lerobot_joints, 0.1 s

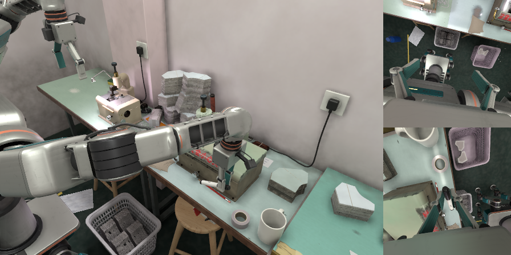R joints -23 120 22 69 -86 95 53, 584 -653 148, 1 5 -100, -100 0 -1, 19. L joints 156 -4 -87 70 -90 131 -146, 411 -80 443, 0 0 -100, 0 -100 0, 144. Torso joints 166. Camera 65 -974 796, 61 55 -57, 67 -74 0
{"right_j1.pos": -23.4, "right_j2.pos": 120.5, "right_j3.pos": 21.9, "right_j4.pos": 69.3, "right_j5.pos": -85.9, "right_j6.pos": 94.9, "right_j7.pos": 53.5, "right_grip.pos": 13, "left_j1.pos": 155.7, "left_j2.pos": -3.7, "left_j3.pos": -87.2, "left_j4.pos": 70.2, "left_j5.pos": -89.8, "left_j6.pos": 130.9, "left_j7.pos": -146.1, "left_grip.pos": 100, "t1.pos": 165.6}

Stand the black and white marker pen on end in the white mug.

{"right_j1.pos": -19.9, "right_j2.pos": 125.0, "right_j3.pos": 17.8, "right_j4.pos": 68.6, "right_j5.pos": -93.6, "right_j6.pos": 94.7, "right_j7.pos": 55.4, "right_grip.pos": 0, "left_j1.pos": 156.1, "left_j2.pos": -3.7, "left_j3.pos": -87.1, "left_j4.pos": 70.1, "left_j5.pos": -89.8, "left_j6.pos": 131.1, "left_j7.pos": -146.2, "left_grip.pos": 100, "t1.pos": 164.2}
